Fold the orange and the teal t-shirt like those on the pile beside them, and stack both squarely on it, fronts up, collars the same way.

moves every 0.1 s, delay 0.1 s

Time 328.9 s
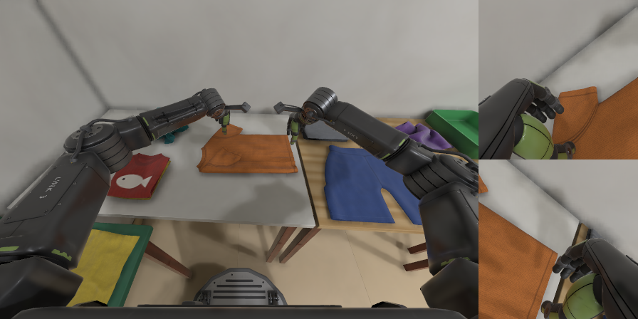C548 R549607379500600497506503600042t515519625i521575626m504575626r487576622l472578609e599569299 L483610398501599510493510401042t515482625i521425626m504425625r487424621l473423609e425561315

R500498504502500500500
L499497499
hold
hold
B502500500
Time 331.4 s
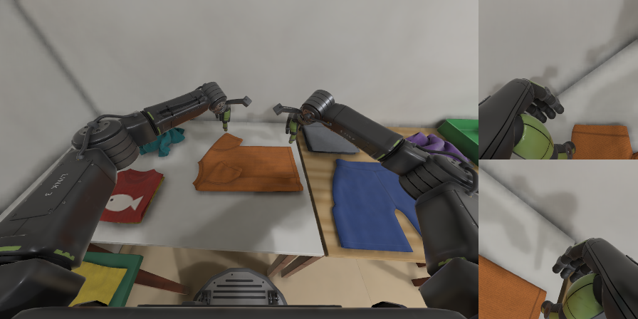C548 R549610382499600500505500600042t515519625i521575626m504575626r487576622l472578609e598570300 L484609402500600507494507400042t515482625i521425626m504425625r487424621l473423609e430560316

R500515498499498499500 L501515506496498500500
R499515498499498499500 L500516505496497500500
R499516499 L499516503497498500500
R499515499 L499516500
R499512499 L499515498
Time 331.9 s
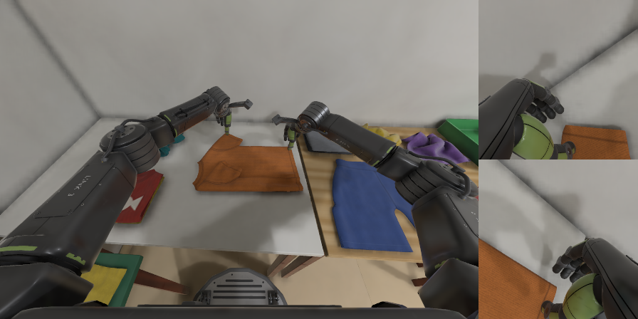C548 R549619382500600498502502600042t515519625i521575626m504575626r487576622l472578609e598573299 L485618405500600499498499400042t515482625i521425626m504425625r487424621l473423609e440563317

R499510499 L499512498
R499507499 L499508499
R499504499 L500504499
R499502499 L499502499
R499502499 L499503498
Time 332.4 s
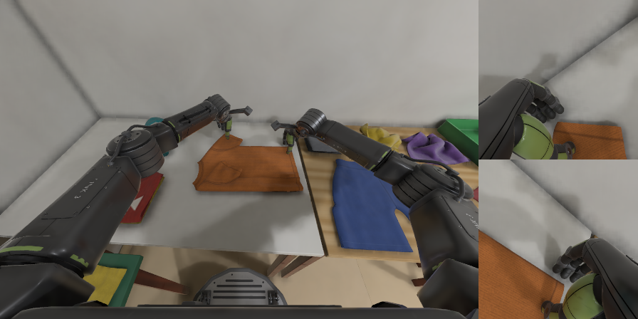C548 R549624382500600498502502600042t515519625i521575626m504575626r487576622l472578609e598576298 L485624405500600500498500400042t515482625i521425626m504425625r487424621l473423609e441566317

R499502499 L499503498
R499502499 L499502499
L499502499
hold
R499503499
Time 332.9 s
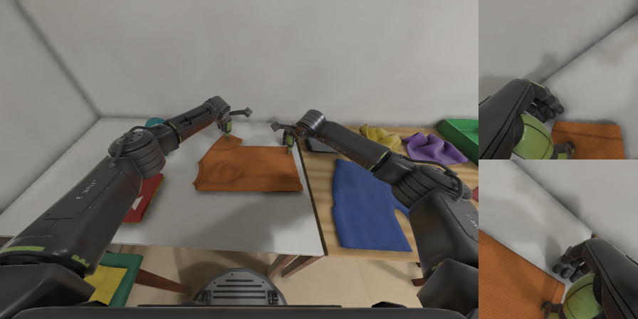C548 R549624383500600499502501600042t515518625i521575626m504575626r487576622l472578609e597576299 L485625405500600500498500400042t515482624i521425626m504425625r487424621l473423609e442567317

hold
Rt500505500i500495500m500495500r500494500l500495500 Lt500495500i500506500m500504501r500505500l500504500
R499502497 L499502498
R499502496t500505500i500494500m500494500r500494500 L499502497t500495500i500506500m500505500l500504500
R500502496t500505500i500494500m500494500r500494500l501495500 L498502496t500495500i500506500m500506500r500505500l500504500
R500502496t500505500i500494500m500494500r500494500l501495500 L498502496t500495500i500506500m500506500l500505500
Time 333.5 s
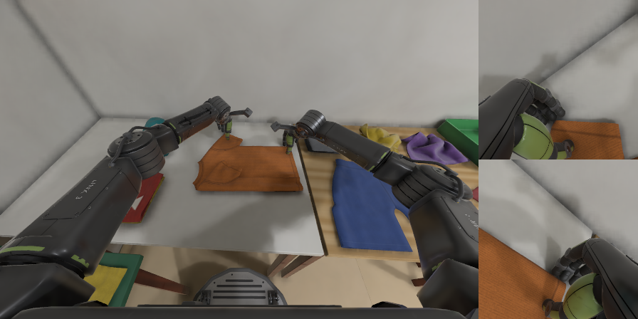C548 R549624382500600498502502600033t515522625i521570626m504569626r487570622l472573609e597576299 L485625405500600500498500400033t515478624i521431626m504429625r487429621l473427609e442567317

R500502495t500505500i500494500m500494500r500494500l500495500 L498502496t500496500i500506500m500505500r500505500l500505500
R500502496t500505500i500494500m500494500r500494500l500495500 L499502496t500495500i500506500m500506500r500505500l500505500
R500502496t500505500i500494500m500494500r500494500l500495500 L499502496t500495500i500506500m500506500l500505500
R500502496t500505500i500494500m500494500r500494500l500494500 L499502496t500495500i500506500m500506500r500505500l500505500
R500502496t501505500i500494500m500494500r500494500l500495500 L498502496t500495500i500506500m500506500r500505500l500505500
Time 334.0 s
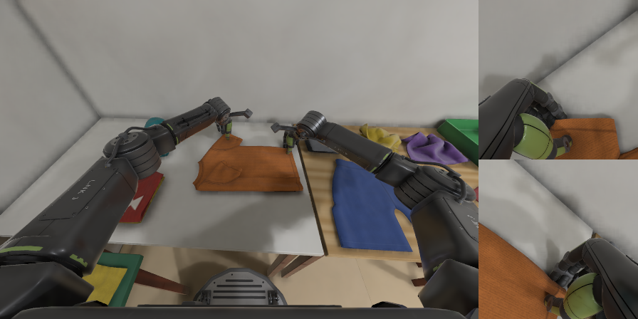C548 R549624380500600498502502600017t514528625i521561626m504560626r487560622l472565609e598576298 L485625403500600500498500400017t514472624i521440626m504438626r487436621l472434609e439567317

R500502496t501505500i500494500m500494500r500494500l500494500 L498502497t501495500i500506500m500506500l500505500
R500502496t501506500i500493500m500494500r500494500l500494500 L499502497t500495500i500507500m500506500r500505500l500506500
R500502496t500506500i500493500m500494500r500494499l500494500 L499502496t500495500i500507499m500506499r500505500l500506500
R500502496t500506499i500492498m500494499r500494499l500494500 L499502496t500494500i500507499m500506500r500505500l500506500
R500502496t500507500m500494499r500495500l500494500 L499502496t500494500m500506500r500505500l500506500
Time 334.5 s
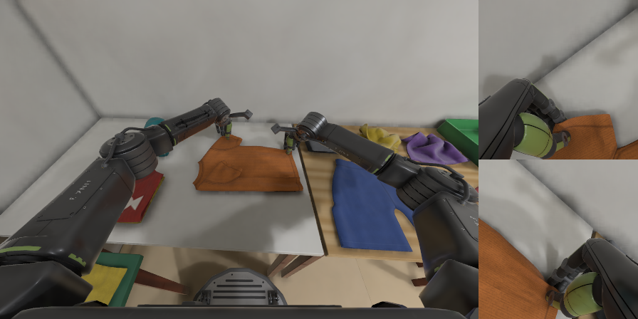C548 R548624379500600498502502600003t515534625i521552626m504552626r487551622l472556609e599576297 L485625402500600500498500400002t515465625i521450626m504447625r487444621l472443609e437568317

Rt500507500l501494500 Lt501494500i500503499m500505500r500505500l500506500
Rt502516495i499492497m501495497 L498503498t501493499m500505499r500505500l501506500
Rt504530487i498484493m501490495 Lt501490497i499506498m500504498r500506500
Rt506541479i497478489m501487493 Lt503476490i498514494m501508496
Rt506540479 Lt505464482i497520490m501511494
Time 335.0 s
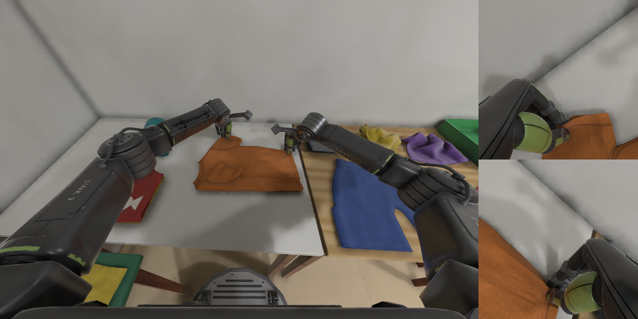C548 R548624378500600498502502600000t514536625i521549625m504549626r487547622l473549610e600576297 L485625401500600500498500400000t514463625i521451625m504451626r487451622l473451610e437568317

Lt505461480i497522489m501511493
Rm499487493 Lt505463480i496521489
hold
hold
hold
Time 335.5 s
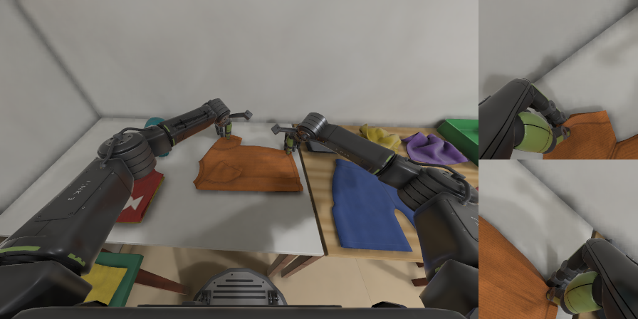C548 R548624378500600498502502600000t515537625i522549625m505549627r487547622l473549610e600576297 L485625401500600500498500400000t517460624i522451625m508450626r487453622l473452610e437568317

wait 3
R501501499 L499497498
R501499499 L499492497e496493501
R500498498501500500500 L499487496
R500496498 L500484495m497513493
R500495497 L500484493
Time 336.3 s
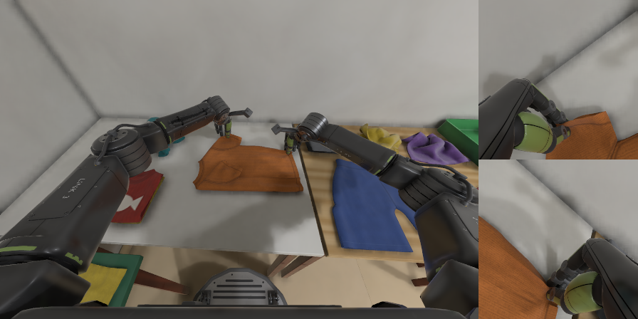C548 R549624378500600499502501600000t515537625i522549625m505549627r487547622l473549610e600576296 L485622399500600500498500400000t517460624i522451625m508450626r487453622l473452610e435565316

R500494498501500500500 L499484492501500500500
R500494498502500500500 L499484491
R499494498 L498484490501500500500
R499494497502500499500 L499483487502500500500
R499494496 L499483486502500500500
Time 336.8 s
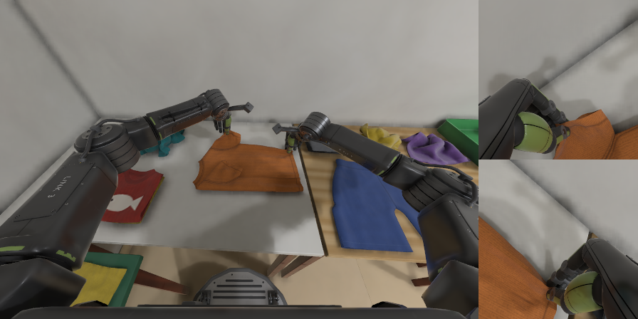C548 R549622377500600501502499600000t515537625i522549625m505549627r487547622l473549610e601575295 L484614395500600502498502400000t517459624i522451625m504453625r487453622l473452610e429562316

R499494495502500500500 L499484485502500500500
R499494495503500500500 L499486483
R500495495503500500500 L499488482502500500500
R499496494502500500500 L499489481502500500500e486494496
R499497494502500500500 L499490480502500500500e488493497
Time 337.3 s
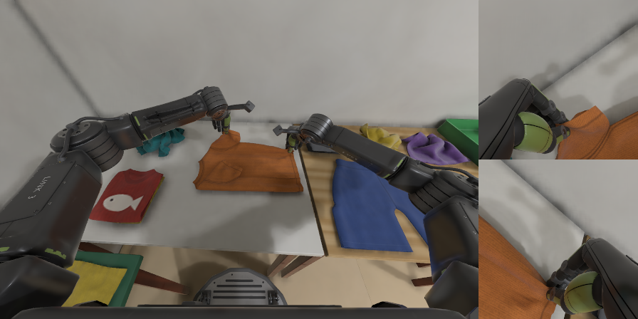C548 R549619375500600506502494600000t514537625i522549625m505549627r487547622l473549610e603575294 L484606387500600506498506400000t517459624i522451625m504453625r487453622l473452610e421559315

R499497493502500500500 L499491478502500500500
R500497493502500500500 L499493477502500500500
R500497493502500500500 L499493476503500499500
R499498493503500500500 L500496476503500499500
R499499493503500500500 L499499477503500500500
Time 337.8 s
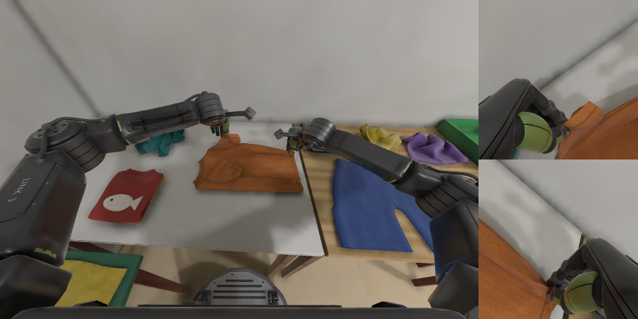C548 R549618372500600510502490600000t514537625i522549625m505549627r487547622l473549610e606575291 L484602375501599511498511401000t517459624i522451625m504453625r487453622l473452610e414557312

R499500493503500500500 L499502477503500500500
R499500493 L499504476503500500500
R499500494502500500500 L499505477503500500500e494501497
R500501494503500500500 L499506478503500500500
R500501494503499499500 L499507479503500500500
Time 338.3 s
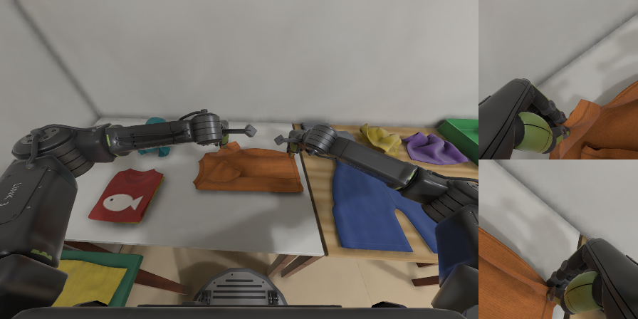C548 R548618369500599515502485599000t514537625i522549625m505549627r487547622l473549610e608576289 L484604363501598518498518402000t517459624i522451625m504453625r487453622l473452610e409559310

R500501494503500499500 L499507481502500500500
R499502494503500500500 L499509482502500500500
R499502494502500500500 L500511483502500500500
R499502495502500500500 L500512485502500500500
R500502496502500500500 L500512486502500500500
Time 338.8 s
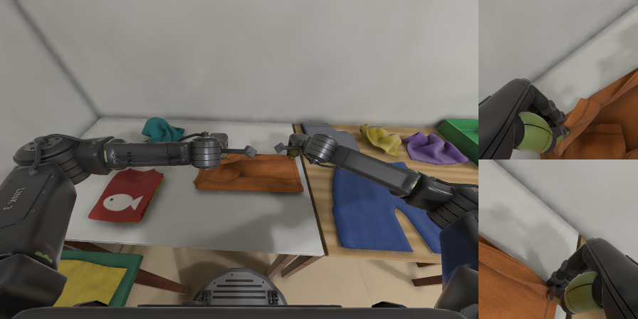C548 R548620366500598519502481598000t514537625i522549625m505549627r487547622l473549610e610578286 L484609353501598522498522402000t517459624i522451625m504453625r487453622l473452610e407563309

R500502496502500500500 L499512487502500500500
R499501497502500500500 L499511488502500500500
R499501497502500500500 L499511490
R500501497502500500500 L500511491502500500500e501505499
R500501497502500500500 L500510492
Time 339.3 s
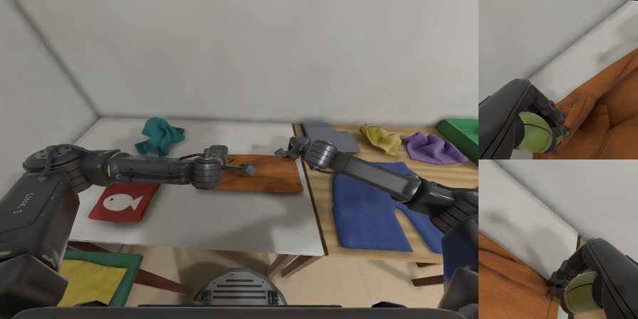C548 R548621365500597523502477597000t514537625i522549625m505549627r487547622l473549610e611579284 L484616348501597525498525403000t517459624i522451625m504453625r487453622l473452610e406568307

R499501498 L500509493501500500500
L499506496501500500500
L499501498
R500499499
hold
Rt505538480i497479489m500488493l499500500 Lt503466482i497521489m501509495l500499500
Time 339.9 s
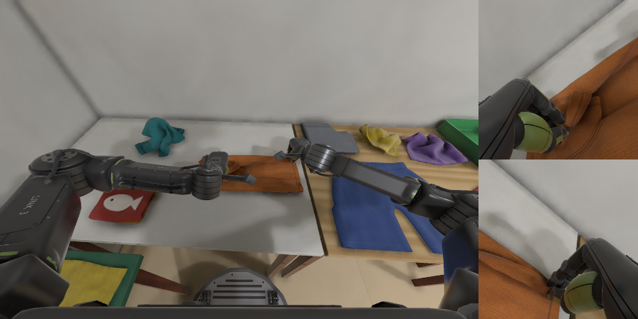C548 R548622365500597524502476597000t514537625i522549625m505549627r487547622l473549610e611580284 L484620345501596527498527404000t517459624i522451625m504453625r487453622l473452610e406571307

R499499498t504526488i498490495m499497496r499507501l498505501 L500499499499500500500t501478490i498511495m500500498r499493501l498493501
R499498497499500500500t501502497i500509500m499513499r499520502l497519501 L500498498498500500500t499502498i500491500m499484500r499483501l497485501
R500498497497500500500t501483500i500521501m499520500r498528501l500526500 L499498497498500500500t498520500i500478500m499472502r499475500l499473500
R500497497t501478500i500524499m500524500r501519499l501522499 L499498497498500500500t498525501i499477500m500476501r500482500l501479499
R499497497498500500500t500478501m500517499r502508498 L499498497498500500500t500523501i499481499m501485499r502491499
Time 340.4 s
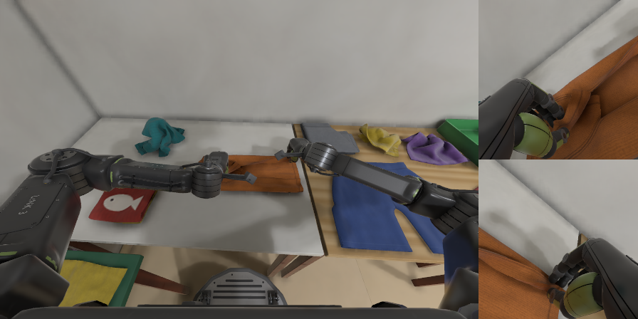C548 R549622364500598522502478598016t515532624i521562626m504564626r486569624l471569611e611579284 L484620345501597525498525403016t515467624i522438626m504434626r486434622l470432611e406571307

R499498497497500500500t500491500i500509499m500508499r502504498l501505499 L500498497498500500500t500509501i500491500m500495499r501493499l502495499
R499498498t500498500i500502500 L500498497498500500500t500502500i500497500
R499498498498500500500t500501500r500503500 L499498497497500500500t500499500r500496500l500498500
R499498497498500500500 L499498497497500500500
R500497497497500500500 L499498497498500500500
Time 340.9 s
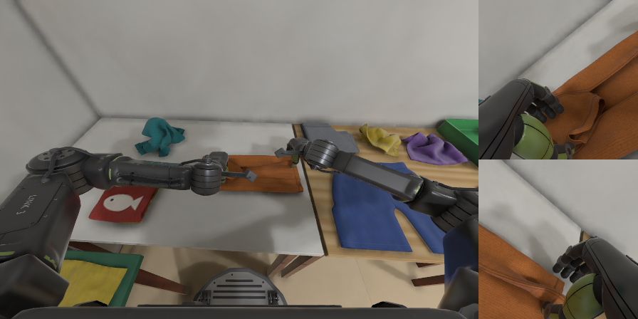C548 R548622363500598518502482598043t515518624i521576625m504576625r488575621l472577609e611578284 L484619343500598520498520402042t515482624i521425625m504425625r488425621l473423609e406570307

R500497497 L500498497498500500500
R499498497498500500500 L500498497498500500500
R499499497497500500500 L499498497498500500500
R499498498 L499498497498500500500
R500498498499500500500
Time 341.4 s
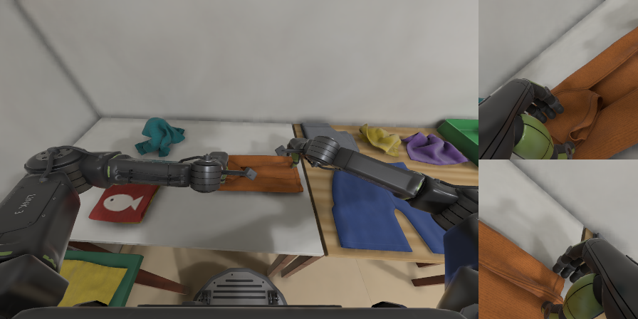C548 R548621361500599513502487599043t515518624i521575625m504576625r488576622l472577609e611577285 L484619342500599516498516401042t515482624i521425625m504425625r488425622l472422609e406569307

L500499498499500500500
hold
hold
R499499500497500500500 L499500500497500500500
R499500500493500500500 L500501500493500500500
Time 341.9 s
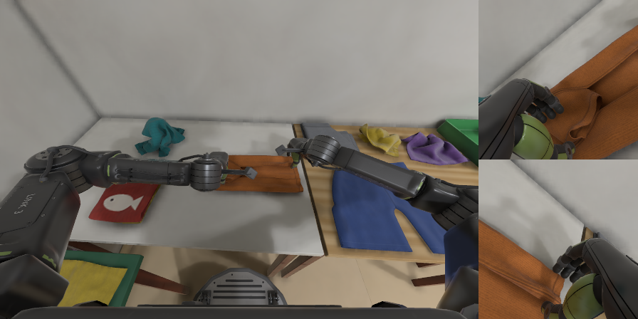C548 R548621361500599512502488599043t515518624i521575625m504576625r488576622l472577609e611577285 L484619342500599514498514401042t515482624i521425625m504425625r488425622l472422609e406569307

R499499499490500500500 L500502498491500500500
R499499497489500500500 L501502497490500500500
R499499496489500500500 L501501495488500500500e502494503
R499499493489500500500 L500500492488500500500
R500498486491500500500 L500499488490500500500
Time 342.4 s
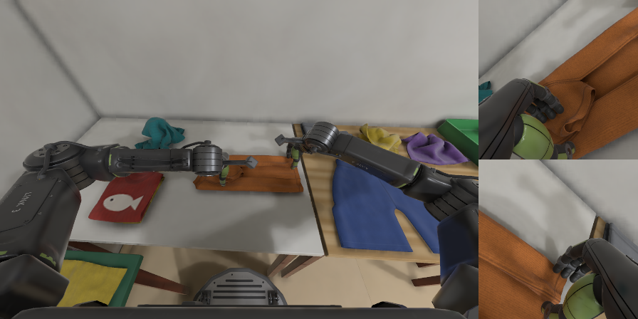C548 R548621359500600492502508600043t515518624i521575625m504576625r488576622l472577609e608575289 L484620339500600494498494400042t515482624i521425625m504425625r488425622l472422609e407567308

R500498480493500500500 L499499484491500500500
R500498477495500500500 L499499480493500500500
R499497477496500500500 L499498479495501500500
R499490482498498500500 L500490482498504500500
R499482489501495500500 L500481487501508500500
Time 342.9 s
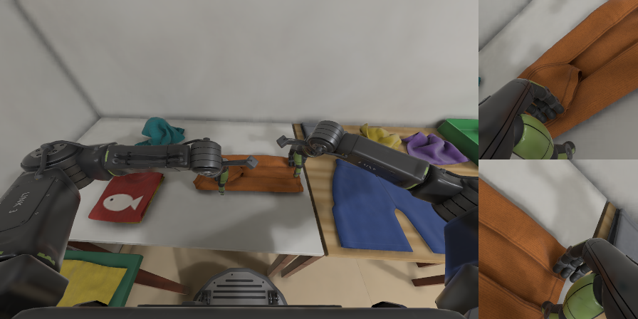C548 R548620348500598481501519598043t515518624i521575625m504576625r488576622l472577609e610573288 L484619330500598481497481402042t515482624i521425625m504425625r488425622l472422609e407567308

R499478495503492500500 L499478492503512500500
R500478497503490500500 L499478497504514499500
R501477499503488501500 L499479498503515498500e489485495
R502478499504486501500 L499479499503516499500
R502479500504486501500 L499481499504517499500
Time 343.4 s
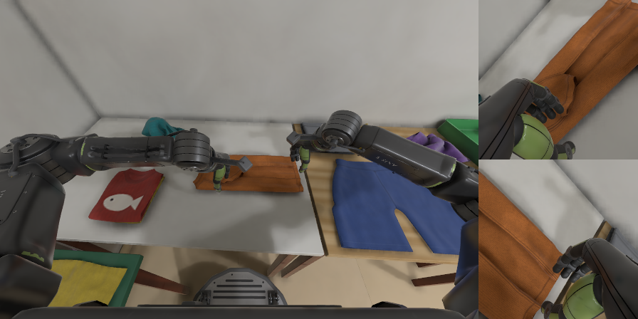C548 R549609347502599487483513598043t515518624i521575625m504576625r488576622l472577609e614569285 L484608327497599487472487405042t515482624i521425625m504425625r488425622l472422609e402561307

R503481500503486501500 L498483499504517498500
R504483501503487501500 L498487498503515498500
R505486501504488501500 L498490498503514499500
R505490501503489501500 L498494499503513499500
R504493501502491501500 L498496499502511499500
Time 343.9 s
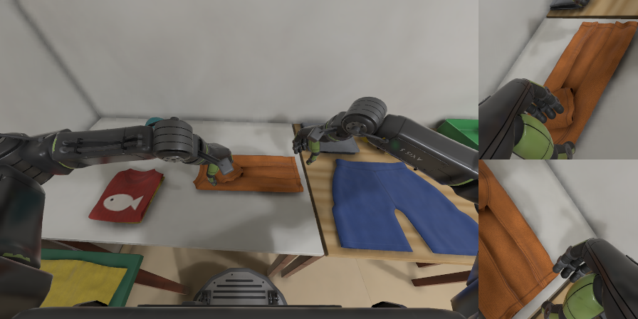C548 R551600348503600494459506591043t515518624i521575625m504576625r488576622l472577609e618565281 L483601327496600495445494417042t515482624i521425625m504425625r488425622l472422609e396557303

R502496501501495501500 L499498499501506499500
hold
hold
R499499499
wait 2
R497500498499500502500
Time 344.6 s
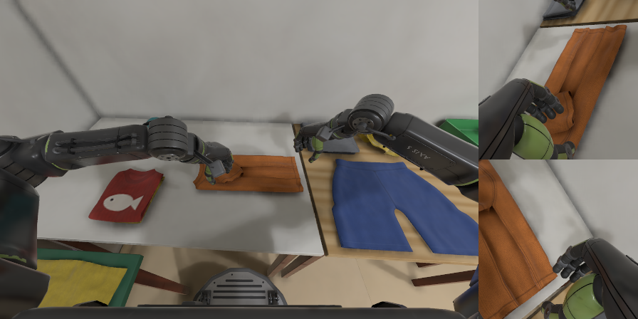C548 R552599348502600496453505588043t515518624i521575625m504576625r488576622l472577609e619564279 L483600327497600496439495421042t515482624i521425625m504425625r488425622l472422609e393557301

R495502496498501505500
R493503494496502507500
R491503493495502510500
R489504492494503512500e503500495
R488504491493504515500e504500493
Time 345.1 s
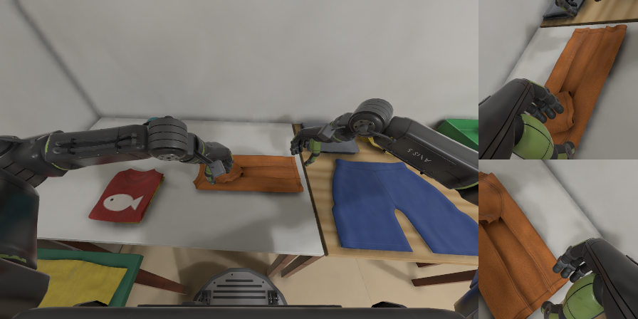C548 R548601346489599489455505589043t515518624i521575625m504576625r488576622l472577609e620566278 L483600327497600496439495421042t515482624i521425625m504425625r488425622l472422609e393557301

R486502491491506518500e504502492
R485500491490508520500e504501492
R485498492489509522500e504503491
R485495493487511524500e504503491
R485491496485513526500e504502491
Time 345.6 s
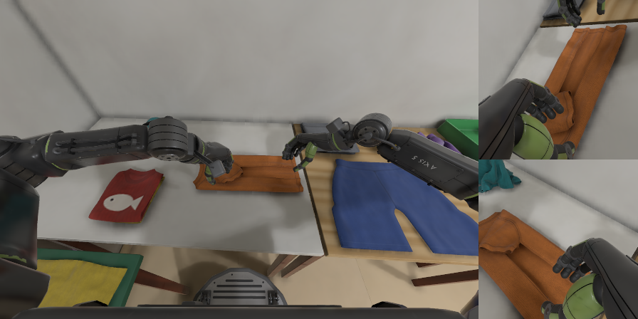C548 R539601341451584475465507594043t515518624i521575625m504576625r488576622l472577609e622566274 L483600327497600496439495421042t515482624i521425625m504425625r488425622l472422609e393557301

R487486500484515528500e504502491
R489482506483517529500e503502493
R491479511482519530500e503503493
R494476516481521532500e501503496
R497473522479521534500e500505498
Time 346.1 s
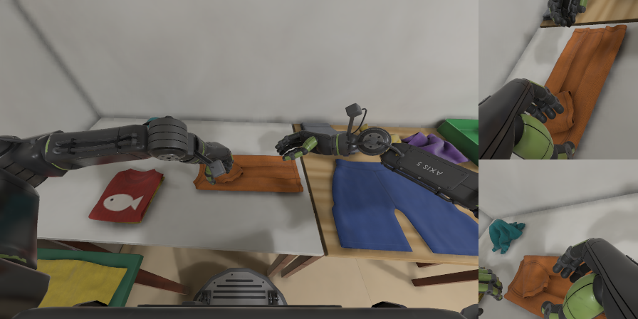C548 R531591344409535479488526596043t515518624i521575625m504576625r488576622l472577609e624567269 L483600327497600496439495421042t515482624i521425625m504425625r488425622l472422609e393557301

R500471527477521535500e498506502
R502470531476521536500e496506506
R504471533474520538500e494507509
R506475535472519539500e492508511
R507480536471518540500e490509514
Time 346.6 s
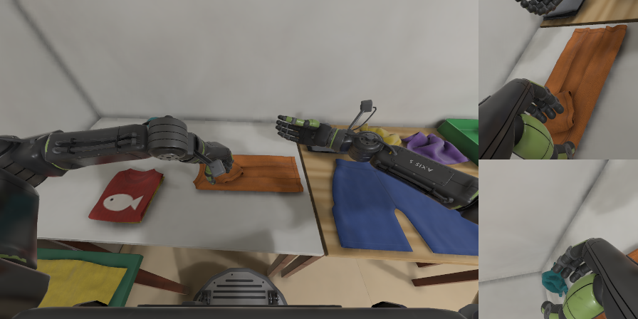C548 R533573363408466518492563577043t515518624i521575625m504576625r488576622l472577609e622570271 L483600327497600496439495421042t515482624i521425625m504425625r488425622l472422609e393557301

R508487536469517540500
R507496535467515540500
R505503532466514540500
R503514528464514539500
R499522522462513537500
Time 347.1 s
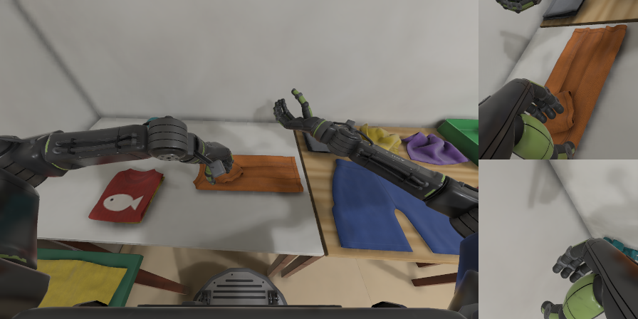C548 R539570384461442572452579538043t515518624i521575625m504576625r488576622l472577609e615576280 L483600327497600496439495421042t515482624i521425625m504425625r488425622l472422609e393557301

R494529516461512536500e484508516
R488534509461511534500e483510515
R483539501460510531500e483507515
R481538495460510528500e484504515
R480537489461509524500e485504513
